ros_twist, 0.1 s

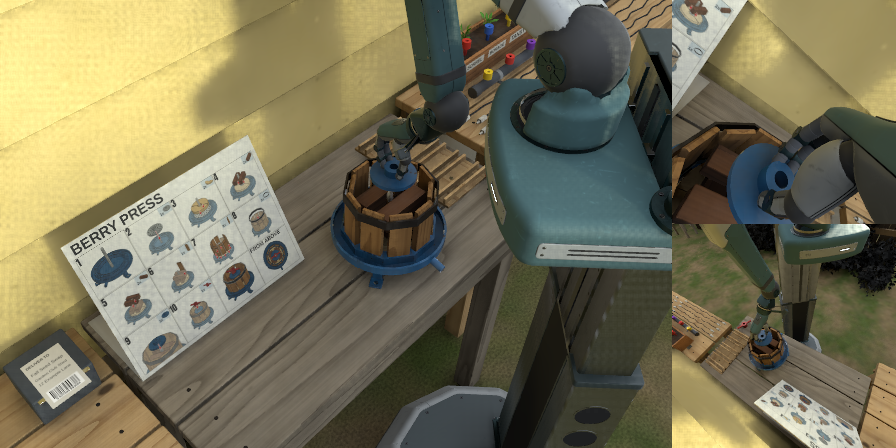R 273 -263 222, 0 0 -100, 60 -80 0, 28, tips 15 24 124, 22 67 125, 4 67 126. Base. Camera 323 768 1153, 4 -68 -73, -100 -5 -1

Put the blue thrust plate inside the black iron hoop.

twist: {linear: {x: 0.005, y: 0.000, z: 0.001}, angular: {x: 0.01, y: -0.03, z: 0.02}}
gripper: {position: 0.013}
thumb: {thumb_x: 0.000, thumb_y: 0.000, thumb_z: 0.000}
index: {index_x: 0.000, index_y: 0.000, index_z: 0.000}
middle: {middle_x: 0.000, middle_y: 0.000, middle_z: 0.000}
cmd_vel: {linear: {x: 0.000, y: 0.000}, angular: {z: 0.00}}
